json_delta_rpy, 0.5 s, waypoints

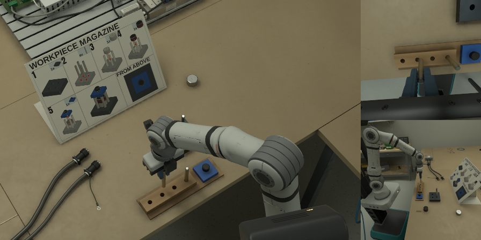R 438 180 144, 0 0 -100, 14 -99 0, 11. Camera -321 534 1702, 49 -26 -84, -44 -90 2

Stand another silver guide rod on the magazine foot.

{"arm": {"position": {"x": 128.3, "y": -114.8, "z": 0.3}, "rotation": {"roll": -0.1, "pitch": 0.1, "yaw": -0.1}, "grip": 0.00}}
